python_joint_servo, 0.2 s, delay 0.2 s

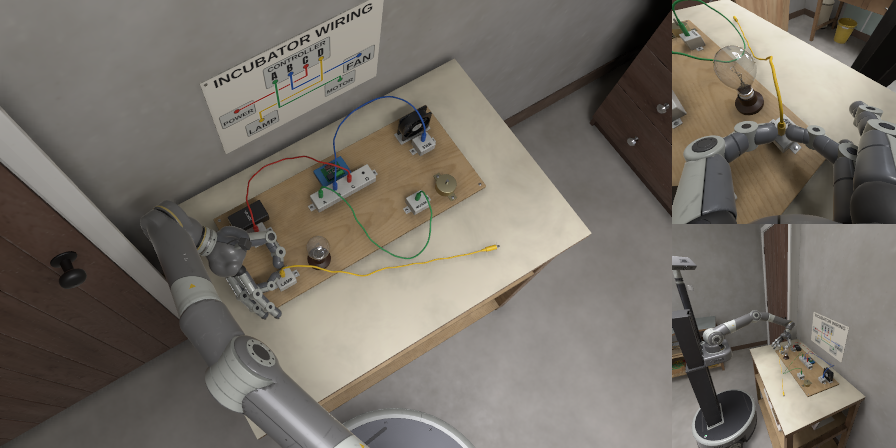R joints -17 73 -31 49 -137 -131 95, 624 -82 65, -63 -52 -58, -63 78 -1, 9, tips 0 -20 159, 30 94 177, 0 12 161, -30 94 176. Torso joints 701. Base. Camera 225 46 1453, 28 -20 -94, -60 -80 0
arm.servo_j([-0.302, 1.279, -0.548, 0.856, -2.395, -2.285, 1.651])
arm.gripper.move(0.009)
arm.move_thumb(0.000, -0.020, 0.159)
arm.move_index(0.030, 0.094, 0.177)
arm.move_middle(0.000, 0.012, 0.161)
arm.move_ring(-0.030, 0.094, 0.176)
torso.move(0.701)
base.move(0.000, 0.000, 0.000)

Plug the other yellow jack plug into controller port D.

arm.servo_j([-0.303, 1.154, -0.539, 0.911, -2.448, -2.308, 1.588])
arm.gripper.move(0.026)
arm.move_thumb(0.000, -0.026, 0.158)
arm.move_index(0.030, 0.122, 0.160)
arm.move_middle(0.000, 0.024, 0.160)
arm.move_ring(-0.030, 0.120, 0.160)
